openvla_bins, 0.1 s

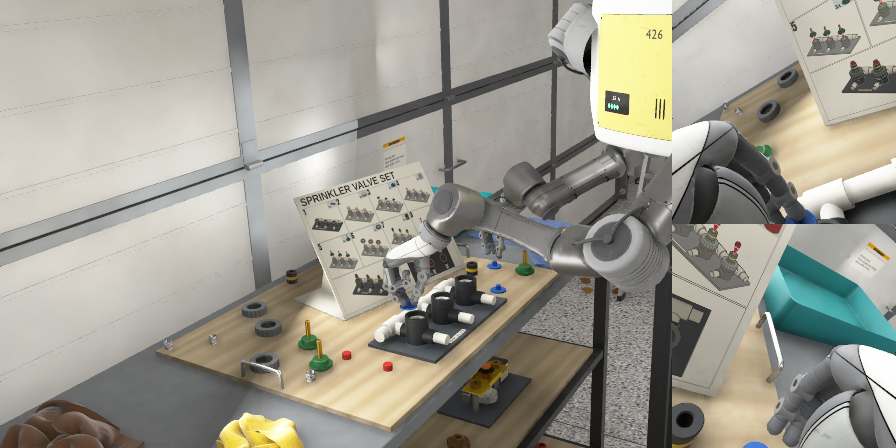R 406 68 1952, 7 95 30, -32 -27 91, 21, tips 16 32 134, 25 69 135, 7 69 136, -11 43 71. L 146 151 1550, 7 95 30, 94 4 -35, 4, tips 17 -39 134, 25 -59 135, 6 -57 135, -11 -45 63. Base. Camera 741, -7 -95 -30

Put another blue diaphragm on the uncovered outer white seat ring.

128 133 130 128 128 128 32 128 129 128 128 126 128 128 126 128 128 128 128 132 130 130 128 128 128 0 128 128 128 128 128 128 128 128 128 128 128 128 128 128 128
